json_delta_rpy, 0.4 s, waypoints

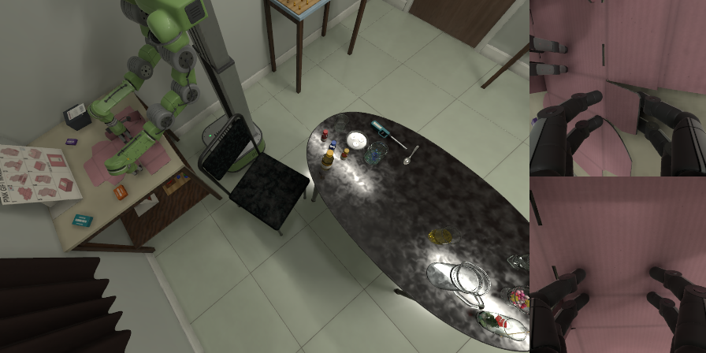R 565 -47 19, 11 2 -99, -7 100 1, 79, tips 19 -47 146, 18 48 146, -18 47 146, -18 -48 147. L 612 142 29, 3 -55 -84, -5 83 -55, 39, tips 19 27 146, 18 -27 147, -18 -27 147, -18 27 146. Base. Camera 209 1085 1092, -12 -34 -93, -79 60 -13

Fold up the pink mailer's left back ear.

{"right": {"position": {"x": -1.2, "y": -0.6, "z": -13.4}, "rotation": {"roll": -0.8, "pitch": -0.3, "yaw": -0.2}, "grip": 0.72, "thumb": {"thumb_x": -1.0, "thumb_y": -3.1, "thumb_z": 1.0}, "index": {"index_x": 0.0, "index_y": 7.0, "index_z": 1.0}, "middle": {"middle_x": 0.0, "middle_y": 0.3, "middle_z": 0.0}, "ring": {"ring_x": 0.0, "ring_y": -0.3, "ring_z": -0.1}}, "left": {"position": {"x": 1.9, "y": -11.8, "z": 21.5}, "rotation": {"roll": -0.7, "pitch": 0.1, "yaw": 0.0}, "grip": 0.06, "thumb": {"thumb_x": 0.0, "thumb_y": -2.5, "thumb_z": 0.0}, "index": {"index_x": 0.0, "index_y": 3.3, "index_z": 0.3}, "middle": {"middle_x": 0.0, "middle_y": 3.3, "middle_z": 0.3}, "ring": {"ring_x": 0.0, "ring_y": -2.3, "ring_z": 0.5}}}
